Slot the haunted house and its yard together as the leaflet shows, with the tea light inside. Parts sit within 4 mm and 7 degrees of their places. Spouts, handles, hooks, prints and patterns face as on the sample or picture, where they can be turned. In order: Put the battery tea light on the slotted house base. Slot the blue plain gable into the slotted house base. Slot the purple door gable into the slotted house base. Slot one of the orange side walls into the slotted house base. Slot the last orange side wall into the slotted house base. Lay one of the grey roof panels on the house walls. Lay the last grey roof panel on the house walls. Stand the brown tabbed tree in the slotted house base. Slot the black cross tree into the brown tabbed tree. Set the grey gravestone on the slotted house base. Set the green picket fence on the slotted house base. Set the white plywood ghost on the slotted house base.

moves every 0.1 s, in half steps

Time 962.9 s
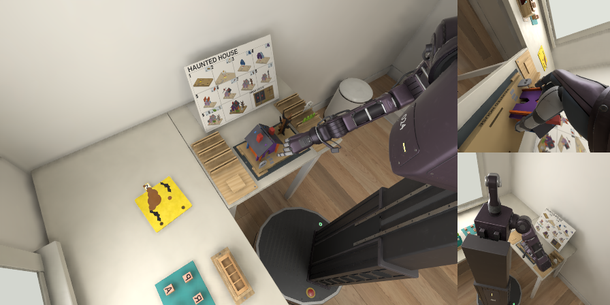C559 R566701378471589536417495445055t513493604i512585605m505536562r492534556l481534549e647624387

R579502595491498495500l501499501
R578506599
R576510599498500498500
R578512597
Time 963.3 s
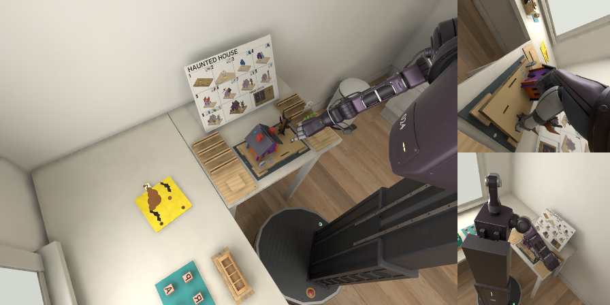C559 R582703397473591532417495444055t513493604i512585605m505536562r492534556l482533550e653613397

R576514599504502499500
R574516596508502499500
R571518594512504500500
R565518589512504500500
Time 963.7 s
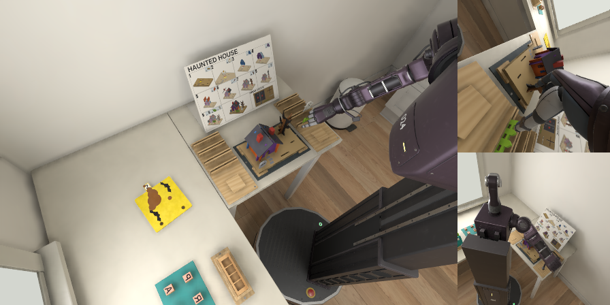C559 R596706416473589537417498445055t513493604i512585605m505536562r492534556l482533550e656609398

R551522575512504500500
R535522560
R515522537506500501500
R501518518
